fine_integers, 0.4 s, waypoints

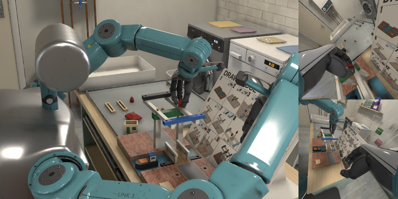R 507 -276 292, -27 27 -93, 71 71 0, 32, tips 15 23 124, 21 70 125, 4 70 125. L 558 143 188, 0 0 -100, 3 -100 0, 17, tips 15 -31 124, 21 -63 125, 4 -62 125. Base. Camera 45 -857 673, 34 85 -39, 93 -37 1
50741,-27554,29203,-10611,-25670,-2104,3192,1527,2331,12443,2089,7046,12515,431,7001,12531,55832,14252,18820,31386,484,18,1717,1513,-3051,12389,2075,-6347,12496,380,-6188,12517,0,0,0

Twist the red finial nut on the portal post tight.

50737,-27547,29203,-10607,-25667,-2114,3185,1543,2378,12440,2085,6985,12512,435,6991,12526,55870,14199,18837,31275,2912,-22,1496,1501,-3009,12406,2077,-6265,12510,375,-5917,12547,-4,0,0
